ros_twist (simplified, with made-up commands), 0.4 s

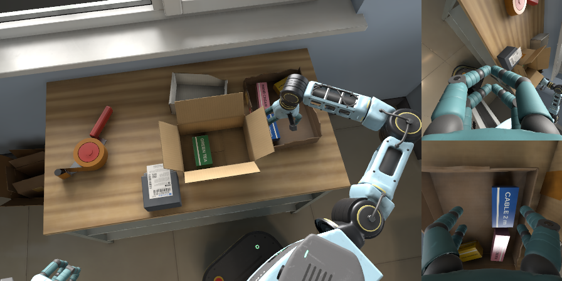R 433 -391 79, 0 0 -100, 48 88 0, 95, tips 19 -56 131, 19 55 131, -19 56 131, -19 -55 131. L 430 390 269, 25 -52 -82, 36 -74 57, 0, tips 19 5 130, 19 -8 130, -19 -7 130, -19 6 130. Base. Camera 214 115 1156, 27 -23 -93, -64 -77 0

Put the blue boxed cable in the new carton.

right_twist: {linear: {x: 0.013, y: 0.019, z: -0.083}, angular: {x: 0.00, y: 0.00, z: 0.00}}
right_gripper: {position: 0.095}
right_thumb: {thumb_x: 0.000, thumb_y: 0.000, thumb_z: 0.000}
right_index: {index_x: 0.000, index_y: 0.000, index_z: 0.000}
right_middle: {middle_x: 0.000, middle_y: 0.000, middle_z: 0.000}
right_ring: {ring_x: 0.000, ring_y: 0.000, ring_z: 0.000}
left_twist: {linear: {x: 0.000, y: 0.000, z: 0.000}, angular: {x: 0.00, y: 0.00, z: 0.00}}
left_gripper: {position: 0.000}
left_thumb: {thumb_x: 0.000, thumb_y: 0.000, thumb_z: 0.000}
left_index: {index_x: 0.000, index_y: 0.000, index_z: 0.000}
left_middle: {middle_x: 0.000, middle_y: 0.000, middle_z: 0.000}
left_ring: {ring_x: 0.000, ring_y: 0.000, ring_z: 0.000}
cmd_vel: {linear: {x: 0.000, y: 0.000}, angular: {z: 0.000}}
